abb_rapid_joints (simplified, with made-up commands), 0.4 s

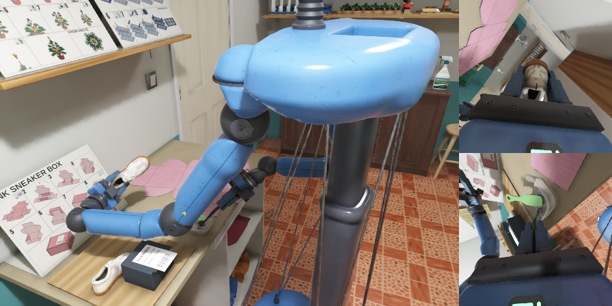R joints -38 -34 131 17 -44 -115, 307 23 94, 50 66 -57, -29 -49 -82, 9. L joints 24 27 63 92 -95 -149, 621 212 202, 32 -95 4, 49 20 85, 45. Torso joints 677. Base. Camera -282 793 807, 51 -73 -46, -83 -56 -3
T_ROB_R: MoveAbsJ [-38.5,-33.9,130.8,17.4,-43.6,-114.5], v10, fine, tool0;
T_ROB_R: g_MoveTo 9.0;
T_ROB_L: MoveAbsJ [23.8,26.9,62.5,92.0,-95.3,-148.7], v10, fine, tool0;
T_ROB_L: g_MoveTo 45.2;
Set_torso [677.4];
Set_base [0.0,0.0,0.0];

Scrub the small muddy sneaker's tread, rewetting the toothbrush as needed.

T_ROB_R: MoveAbsJ [-38.5,-33.7,130.9,17.0,-44.6,-114.1], v10, fine, tool0;
T_ROB_R: g_MoveTo 0.0;
T_ROB_L: g_MoveTo 35.3;
Set_base [0.0,0.2,0.0];
